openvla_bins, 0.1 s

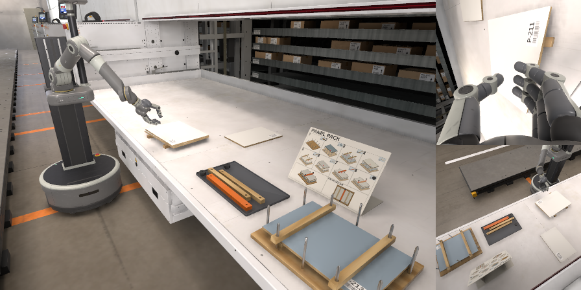R -407 -182 1944, 57 47 67, -56 82 -10, 19, tips 0 -22 176, 30 20 178, 0 21 178, -30 21 178. Base. Camera 1342, -1 -92 -39

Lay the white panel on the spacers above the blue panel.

128 128 128 128 128 128 33 128 128 128 128 128 128 128 128 128 128 128 128 124 128 128
